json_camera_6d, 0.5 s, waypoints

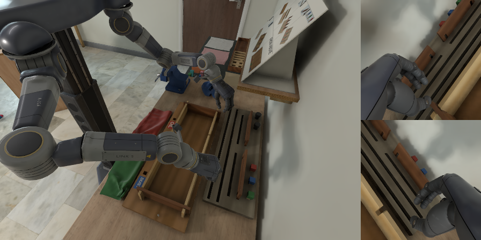R 93 192 638, 7 68 73, 99 -11 1, 20, tips 15 29 124, 23 64 125, 6 64 125, -10 40 66, -21 39 60. L 208 -60 871, 10 75 66, -69 -42 59, 19, tips 15 -30 125, 23 -64 125, 6 -64 125, -10 -40 66, -22 -39 59. Base. Camera 720, 1 -68 -74
{"right": {"position": [0.093, 0.192, 0.638], "rotation": [-0.085, -0.728, 0.680, 0.994, -0.107, 0.010], "gripper": 0.020, "thumb": [0.015, 0.029, 0.124], "index": [0.023, 0.064, 0.125], "middle": [0.006, 0.064, 0.125], "ring": [-0.010, 0.040, 0.066], "little": [-0.021, 0.039, 0.060]}, "left": {"position": [0.208, -0.060, 0.871], "rotation": [-0.720, 0.513, -0.468, -0.687, -0.425, 0.590], "gripper": 0.019, "thumb": [0.015, -0.030, 0.125], "index": [0.023, -0.064, 0.125], "middle": [0.006, -0.064, 0.125], "ring": [-0.010, -0.040, 0.066], "little": [-0.022, -0.039, 0.059]}, "base": [0.000, 0.000, 0.000]}

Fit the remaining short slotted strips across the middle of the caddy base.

{"right": {"position": [0.233, 0.178, 0.683], "rotation": [0.340, -0.687, 0.642, 0.933, 0.164, -0.319], "gripper": 0.020, "thumb": [0.016, 0.029, 0.124], "index": [0.023, 0.064, 0.125], "middle": [0.006, 0.064, 0.125], "ring": [-0.010, 0.040, 0.065], "little": [-0.021, 0.039, 0.060]}, "left": {"position": [0.323, -0.004, 0.855], "rotation": [-0.363, 0.684, -0.633, -0.905, -0.098, 0.413], "gripper": 0.019, "thumb": [0.015, -0.030, 0.125], "index": [0.023, -0.063, 0.125], "middle": [0.005, -0.064, 0.125], "ring": [-0.010, -0.040, 0.066], "little": [-0.021, -0.039, 0.059]}, "base": [0.000, 0.000, 0.000]}
